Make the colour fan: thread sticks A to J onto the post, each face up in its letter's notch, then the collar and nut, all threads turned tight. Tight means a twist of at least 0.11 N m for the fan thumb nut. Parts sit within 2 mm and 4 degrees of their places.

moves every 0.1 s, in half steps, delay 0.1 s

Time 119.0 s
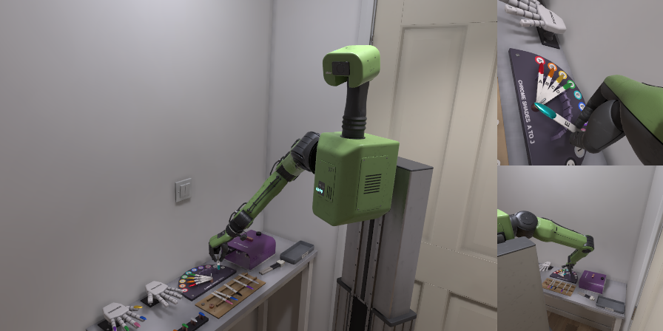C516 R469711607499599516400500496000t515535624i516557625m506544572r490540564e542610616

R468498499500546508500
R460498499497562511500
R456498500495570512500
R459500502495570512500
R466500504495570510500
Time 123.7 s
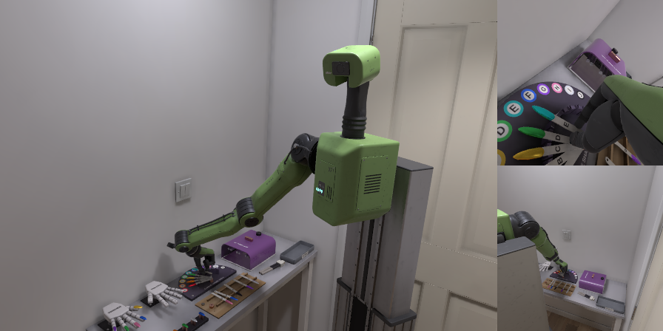C516 R457718595514599502555491583000t515535624i516557625m506544572r490540564e501638566

R498500499
R499500498
hold
R502500499
hold
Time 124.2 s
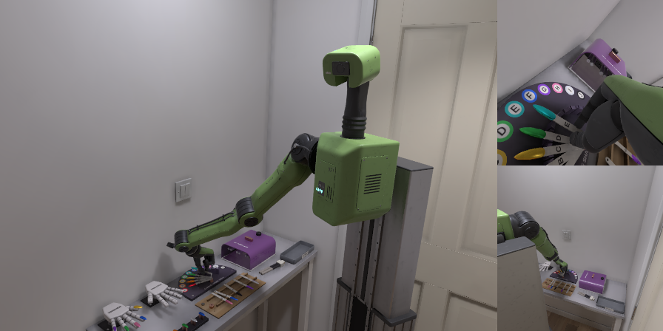C516 R457718595514599502555491583000t515535624i516557625m506544572r490540564e501638565

hold
hold
R502500499
hold
hold
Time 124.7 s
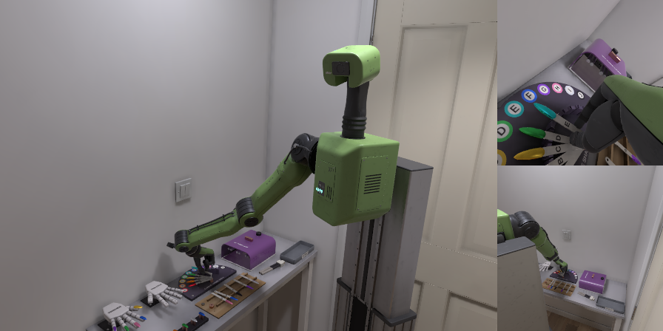C516 R457718595514599502555491583000t515535624i516557625m506544572r490540564e501638566

hold
R501498502
hold
R498500501
R499500498
R499500496
R501500498
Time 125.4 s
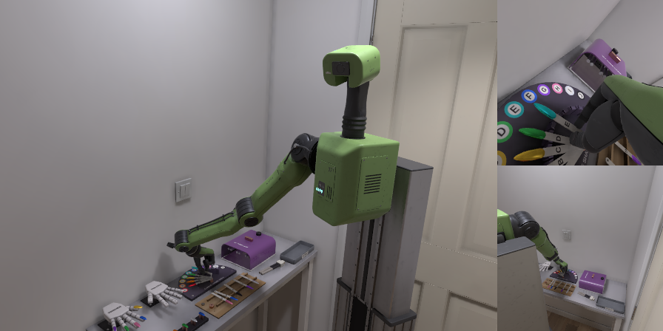C516 R457718595514599502555491583000t515535624i516557625m506544572r490540564e501638565

R504500499
hold
R502498501500500500500
R501498502
R498500501
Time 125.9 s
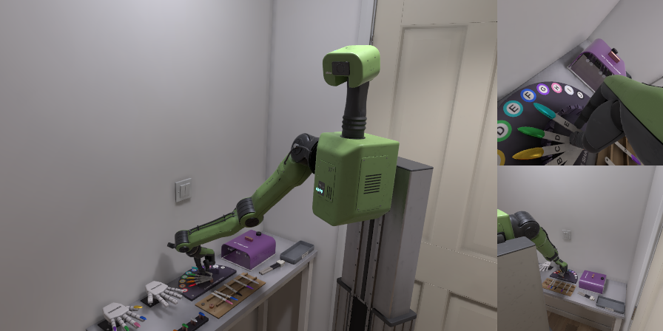C516 R457718595514599502555490583000t515535624i516557625m506544572r490540564e502639566

hold
hold
hold
R500504500
R500508500498500501500
R499510498
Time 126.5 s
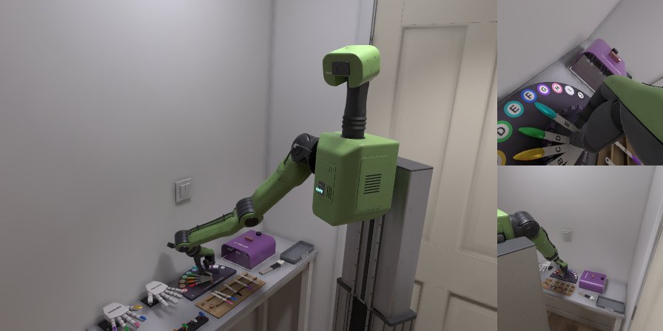C516 R457719596514599502555491583000t515535624i516557625m506544572r490540564e501638565

R499510498499500502500
hold
hold
hold
Rt501501500i500499500
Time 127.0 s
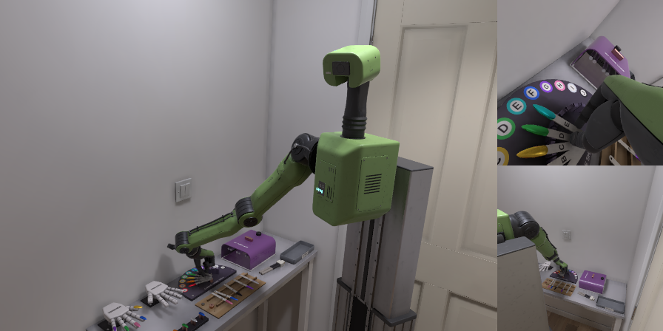C516 R457720595513599501555492583000t515535624i516557625m506544572r490540564e500638565

Rt499500500i500500501
Rt500498500i500501500
Rt500497500i500502499
Rt500495500i499504499
Rt500494500i499507500m500500501r500500501
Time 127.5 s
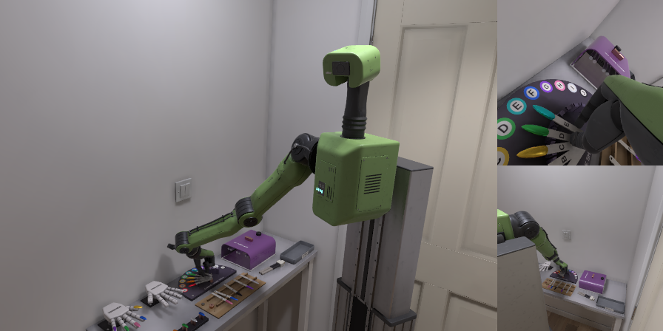C516 R457721595513599501555492583003t514533624i516559625m506544572r490540564e500638565

hold
Rm500500502r500500502
Rt501499500i500501500
hold
R500496500
R500492500502500499500
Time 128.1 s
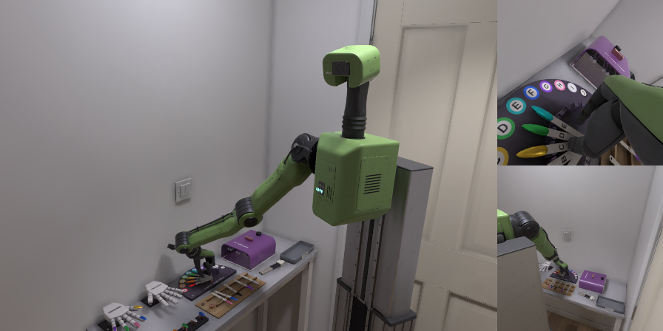C516 R457721595513599501555492583011t515528624i515565626m507544574r490540566e501638565

R500486500
R499480498503500497500
R504476499503500497500
R508474500505500496500
R512478499506500498500
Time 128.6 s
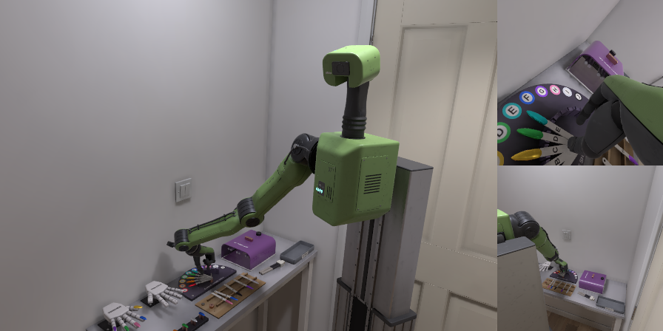C516 R458715595515599504554488583011t515528624i515565626m507544574r490540566e503639567

R514480498506500498500
R512488499
hold
hold
hold
hold
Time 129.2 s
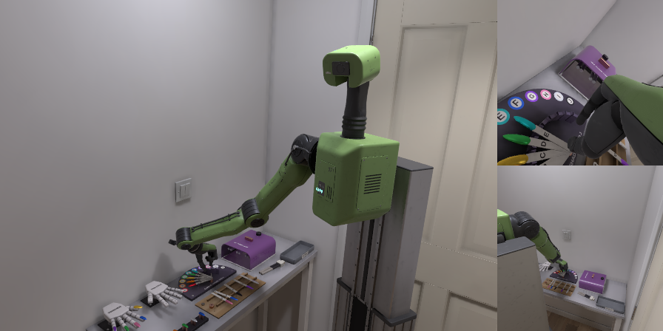C516 R460713595516598507554486583011t515528624i515565626m507544574r490540566e506640569

R502498499
R502488499e502490499
R502474499500500500500e500474500
R500460500e500462500
R502460499e500462500
R502470499e500470500
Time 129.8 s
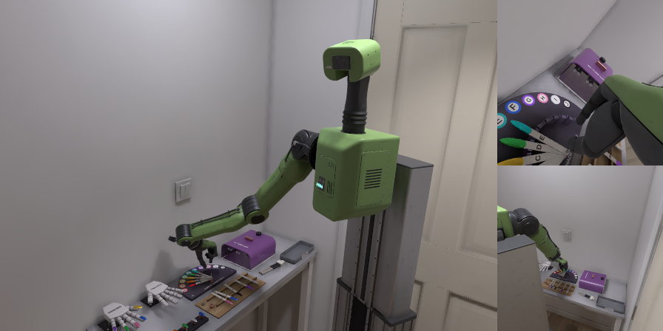C516 R460708595516598507554486583011t515528624i515565626m507544574r490540566e506636569

hold
hold
hold
hold
hold
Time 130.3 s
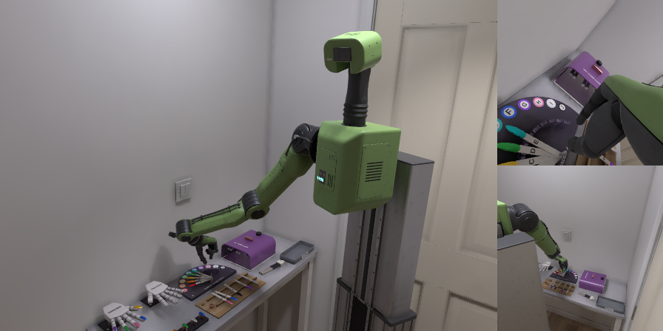C516 R460704595516598507554486583011t515528624i515565626m507544574r490540566e507632569

R508504483496500493500t500505500i500496500
R519510463491498484500t500502499i500497499m500500499
R532518437483496472500t500503500i500496500m499500500
R542522421479496464500t500501500i500498500
R548526413476494461500i500498500m500500499r500500499
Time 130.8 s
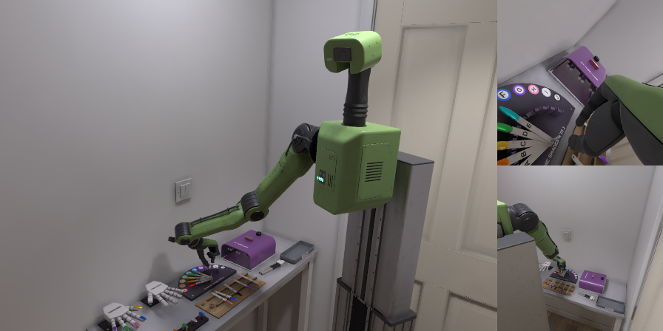C516 R464706588527596501551485584007t515531624i515562625m506544574r490540566e505633565

R552534414478494467500m501500500r501500500
R554546426490498486500t500501500i500498500m500500499r500500499
R553554445504504507500i500501500m500500501r500500501
R537546470509508518500i500501500
R516530489508506521500
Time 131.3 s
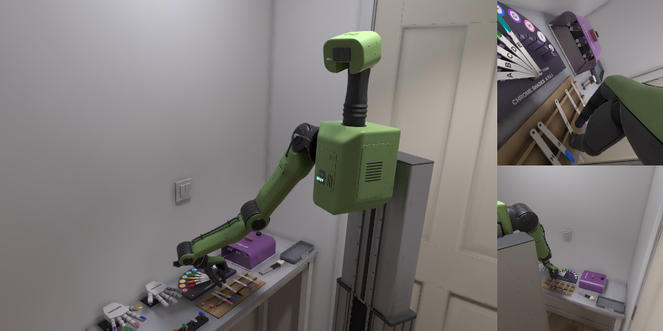C516 R478716568544589490547486587004t515532624i516559625m506544573r490540565e508638554

R501514498506504513500
hold
R498500499500500500500
hold
hold
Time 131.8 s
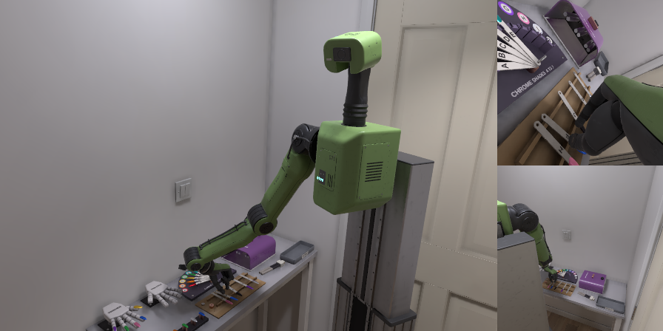C516 R480720566535593493551488585005t515533624i516560625m506544574r490540566e513640554

R501508502
R501518502498500501500
R500518500
R500516500498500501500
R500510500
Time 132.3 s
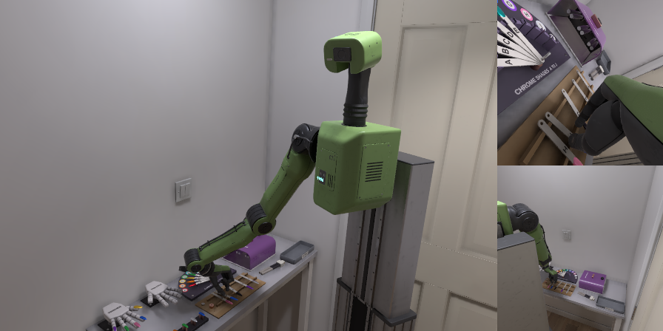C516 R480723567535593492551489585005t515533624i516560625m506544574r490540566e511640553

R500506500
R500504500
R500504500
R500504500500500500500
R499504498
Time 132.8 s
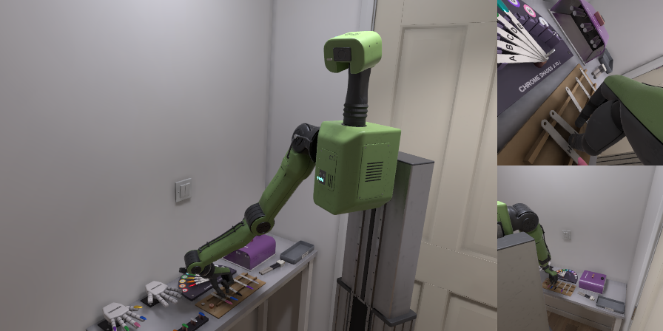C516 R480725567534593491551489585005t515533624i516560625m506544574r490540566e510639552

R499504498
R498504499
R498502499500500500500
hold
hold
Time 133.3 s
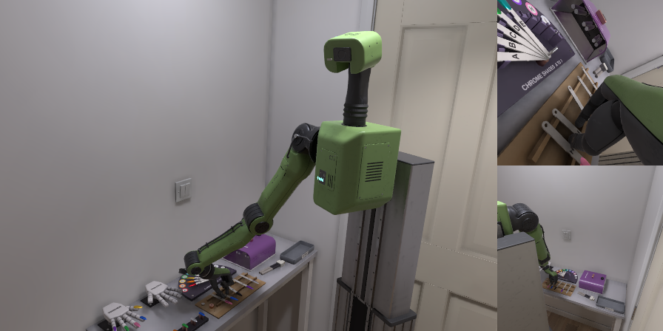C516 R479726567534593490552490585005t515533624i516560625m506544574r490540566e509638551

hold
Rt499504500i500496500
hold
Rt500504500i501495500
Rt501500500i500499500
Rt500501499i500498499m500500499r500500499
Rm500500498r500500498
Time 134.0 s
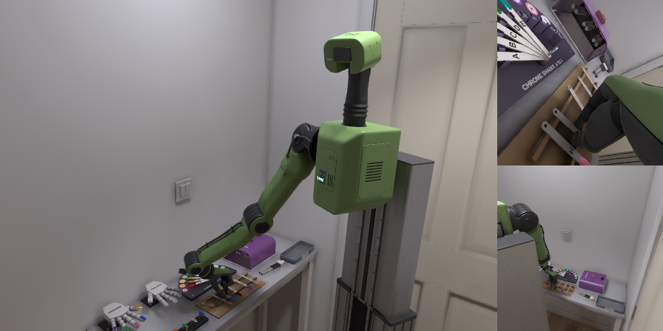C516 R479726566534593490552490585001t515535625i516558626m506544574r490540566e509639551

Rt500504499i500497499
Rm500500498
Rr500500499
Rt500502500
R500502500
R500506500499500502500
R500506500
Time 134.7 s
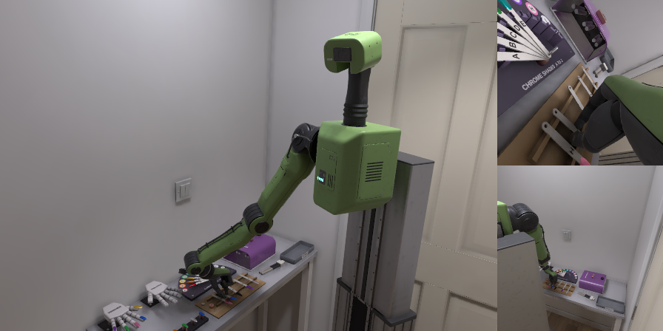C516 R479726567534594490552491585000t514535625i516557625m506544572r490540563e509638551

R502504499
hold
hold
R502488499502500499500
R499468502501496498500t502503499
R486442515495480497500
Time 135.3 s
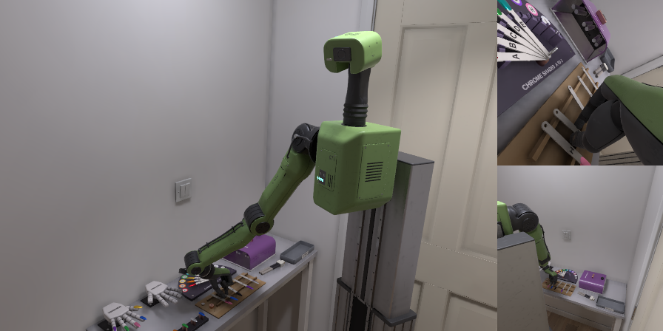C516 R479725566534594491551490585000t514535625i516557625m506544572r490540563e510639552

R475426528486462496500
R466436541480446502500
R459458545479436508500
R460478543481432512500
R464488535483430513500
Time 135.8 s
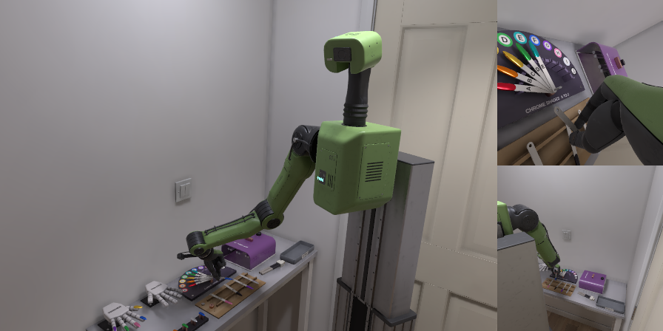C516 R471711575535593493511503599000t516535624i516557625m506544572r490540563e520640565

R472494531487430514500
R475496530492428515500
R479496527494428514500
R480494525496428514500
R482492524500430515500
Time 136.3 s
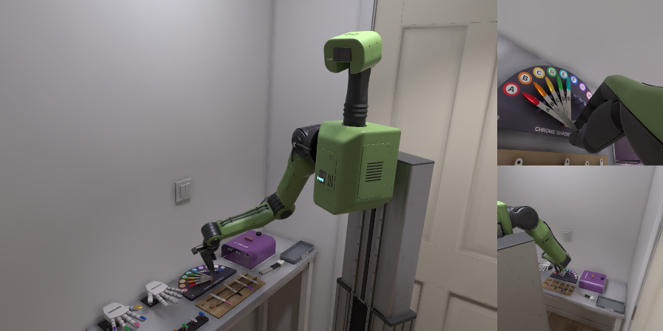C516 R464709584525597504448510585000t516535624i516557625m506544572r490540563e532637581

R484492523500430515500
R487490520502430514500t499503499
R489486520504428513500
R489482520506428513500
R489480520507428510500
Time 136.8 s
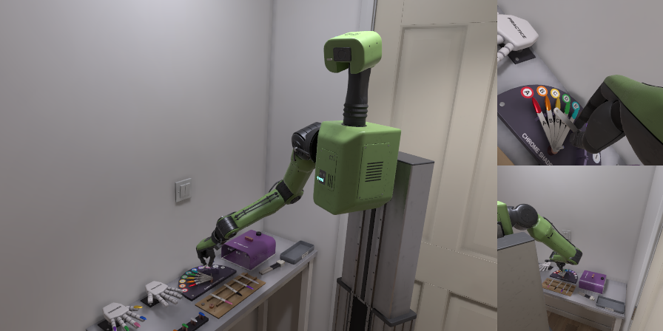C516 R459706590506598517407499536000t515535624i516557625m506544572r490540563e541627597

R491478519511430509500
R495478520512430507500
R497476520512430507500
R497476518514430506500
R499474517514432506500
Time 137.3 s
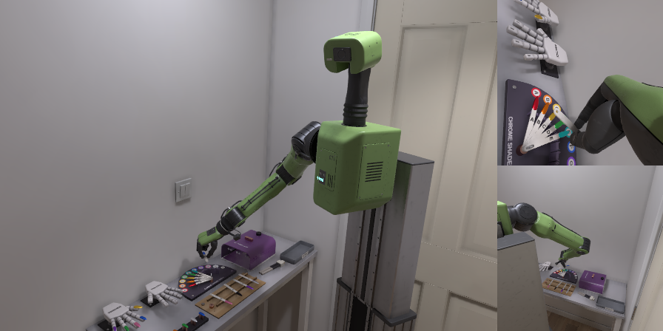C516 R457700596485596525404492472000t514535624i516557625m506544572r490540563e542611610

R501474516514436506500
R500480513510452505500
R500486508505470503500
R501492504502486501500
hold
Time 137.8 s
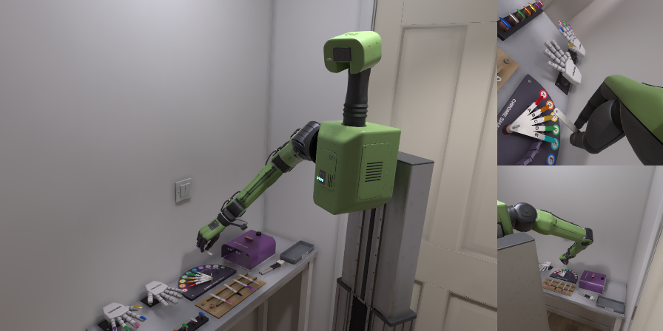C516 R456695599470592524426493433000t514535624i516557625m506544572r490540563e537599616

hold
hold
R500508500e500510500
R500524500t501503500e500524500
R500542500e502544499
R498552499e505556496
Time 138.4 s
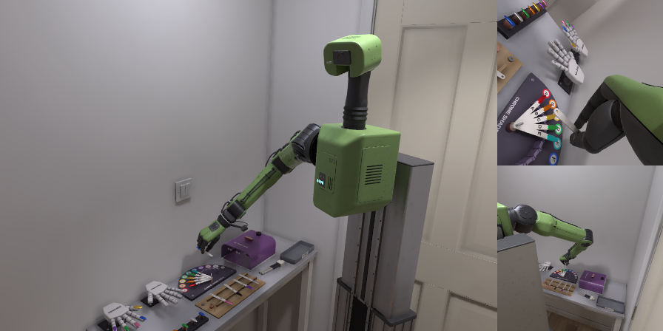C516 R457698599470592524426493433000t515535625i516557625m506544572r490540563e537601616

R498556499e507560496
R498552501e505554496
R500550500499498498500e502550499
R498544499e498544501
R498536499e491532505
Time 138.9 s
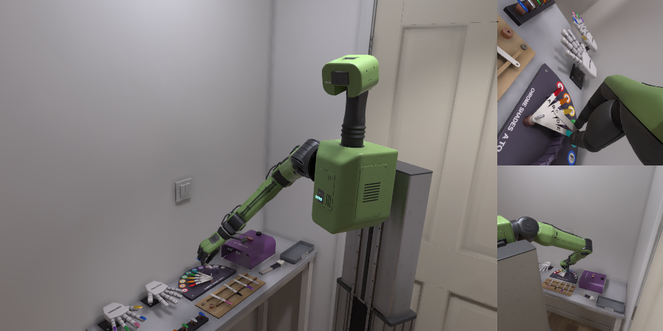C516 R457712599469592524426492433000t515535625i516557625m506544572r490540563e538615615

R498518499e491514505
hold
R502498499
hold
hold
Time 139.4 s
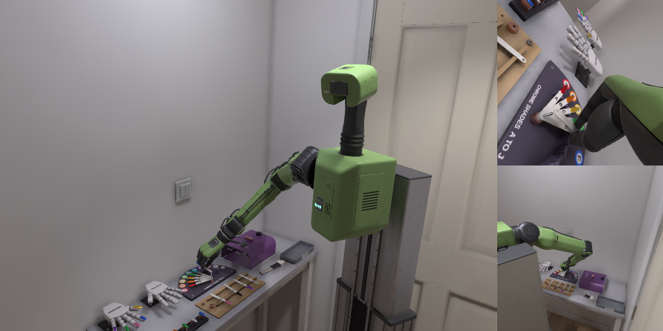C516 R456715599469592523427493432000t515535625i516557625m506544572r490540563e537619616

R500504500
R500508500501502502500
R500510500
R502508499501500502500
R502506499
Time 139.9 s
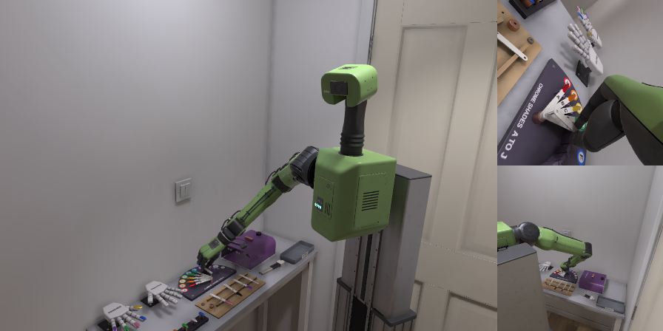C516 R456717599469592524426492433000t515535625i516557625m506544572r490540563e538621615

R500504500501500502500
R500506500
hold
hold
R500500500
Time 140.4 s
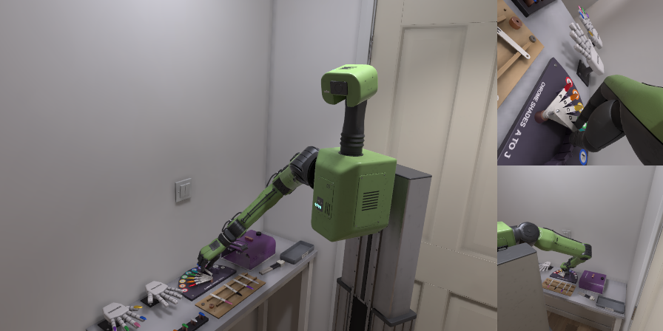C516 R457718599467591524426491433000t515535625i516557625m506544572r490540563e539624614

hold
hold
R500506500499500502500
R500510500
R501510498501500504500
R501510498
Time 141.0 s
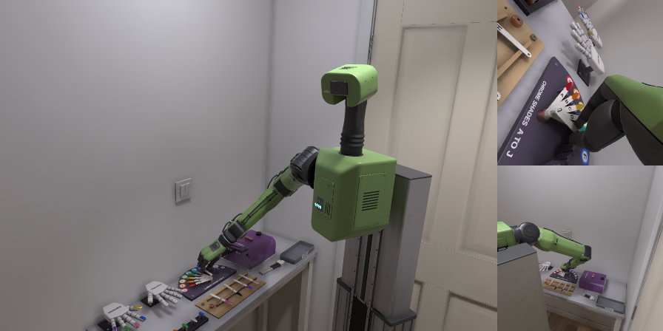C516 R457720599466591524426490433000t515535625i516557625m506544572r490540563e540626613

R500506500501500502500
R500502500
hold
hold
Rt500502500i500499500
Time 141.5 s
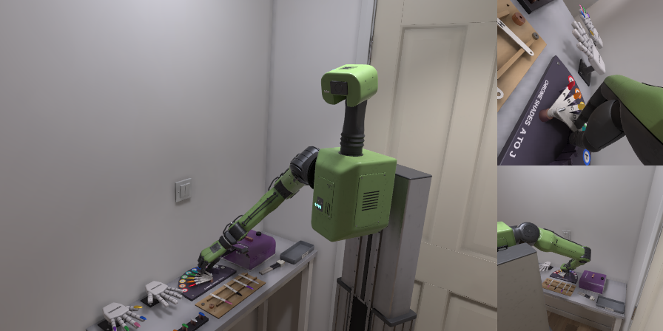C516 R457721599465591524427489433000t515535625i516557625m506544572r490540563e541627613

Rt501500500i500499500
Rt500498500i500501500
Rt500497500i500503500
Rt500496500i500504500
Rt500494500i499507500m500500501r500500501
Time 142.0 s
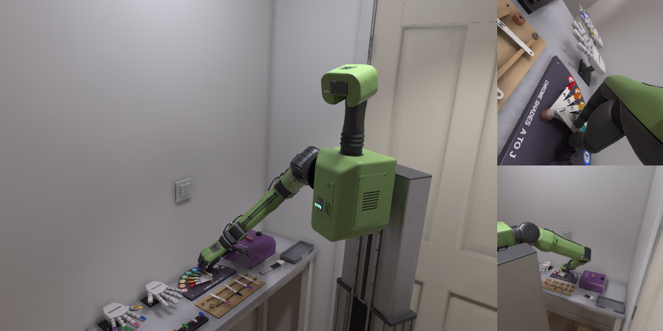C516 R457721599465591524427489433004t515533625i516559626m506544572r490540563e541627613

Rm500500502r500500502
Rt500498500
hold
Rm500500501r500500501
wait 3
Rt500500499
R500498500
R500492500499500498500
